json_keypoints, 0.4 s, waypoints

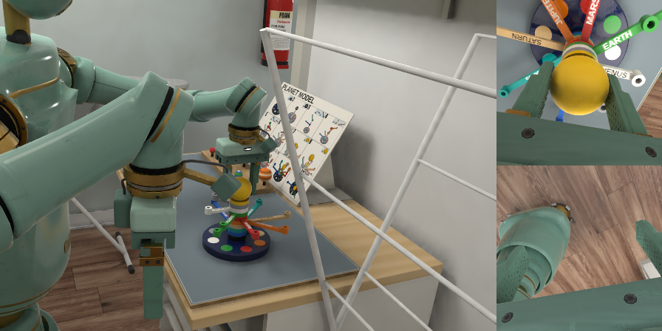R 338 -366 245, 0 0 -100, 0 -100 0, 110. L 512 107 149, 0 0 -100, -96 -29 0, 51. Base. Camera 353 -891 601, 16 92 -36, 99 -15 7
{"right": {"points": [337.6, -366.5, 365.0, 337.8, -301.4, 245.0, 337.8, -431.4, 244.9]}, "left": {"points": [512.5, 106.9, 268.9, 478.2, 97.0, 148.9, 546.4, 117.4, 148.8]}, "base": [0.0, 0.0, 0.000]}

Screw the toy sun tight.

{"right": {"points": [337.5, -366.7, 364.9, 337.8, -301.6, 245.0, 337.7, -431.6, 244.9]}, "left": {"points": [514.4, 107.6, 269.4, 473.7, 90.7, 150.1, 551.8, 121.6, 148.7]}, "base": [0.1, -0.1, 0.000]}
